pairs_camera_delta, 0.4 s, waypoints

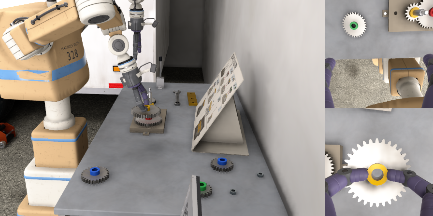R -52 4 1159, 37 88 30, -7 35 -93, 22, tips 0 -22 131, 0 17 132. L -105 -232 1449, -1 93 36, -5 36 -93, 126, tips 0 75 146, 0 -74 147. Base. Camera 562, 1 -93 -36

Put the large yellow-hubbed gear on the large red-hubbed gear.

R: position x=+1 y=-84 z=+119 rotation rx=+0.3 ry=-25.3 rz=-9.6 grip=-15 thumb thumb_x=+0 thumb_y=+15 thumb_z=-9 index index_x=+0 index_y=-23 index_z=-14 | L: position x=+0 y=+0 z=+1 rotation rx=-0.1 ry=+0.0 rz=-0.1 | base forward=+0 left=+0 turn_left=+0.0
